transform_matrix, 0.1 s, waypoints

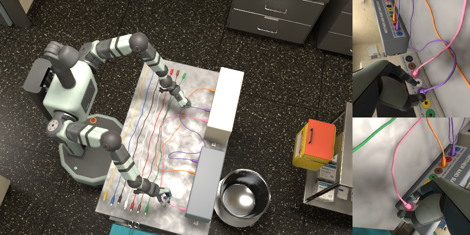R 634 -371 88, 49 -59 -64, 43 81 -41, 9, tips 13 25 105, 13 55 105, 5 37 62, -8 34 55. L 612 192 97, 58 34 -74, -50 87 1, 11, tips 13 -22 105, 13 -54 105, 6 -37 60, -8 -34 54. Base. Camera 720 -692 2026, -7 37 -92, 97 25 2
right matrix: -0.758 0.429 0.492 0.634 0.075 0.806 -0.587 -0.371 -0.648 -0.408 -0.643 0.088; gripper: 0.009; thumb: 0.013 0.025 0.105; index: 0.013 0.055 0.105; middle: 0.005 0.037 0.062; ring: -0.008 0.034 0.055
left matrix: -0.645 -0.497 0.580 0.612 -0.361 0.868 0.342 0.192 -0.673 0.011 -0.739 0.097; gripper: 0.011; thumb: 0.013 -0.022 0.105; index: 0.013 -0.054 0.105; middle: 0.006 -0.037 0.060; ring: -0.008 -0.034 0.054
base: 0.000 0.000 0.000

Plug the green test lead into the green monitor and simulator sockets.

right matrix: -0.613 0.701 0.364 0.602 0.344 0.652 -0.675 -0.371 -0.711 -0.289 -0.641 0.085; gripper: 0.008; thumb: 0.013 0.026 0.104; index: 0.012 0.054 0.105; middle: 0.005 0.036 0.062
left matrix: -0.487 -0.751 0.445 0.574 -0.538 0.660 0.525 0.248 -0.688 0.016 -0.725 0.095; gripper: 0.009; thumb: 0.012 -0.024 0.105
base: 0.001 0.000 0.000
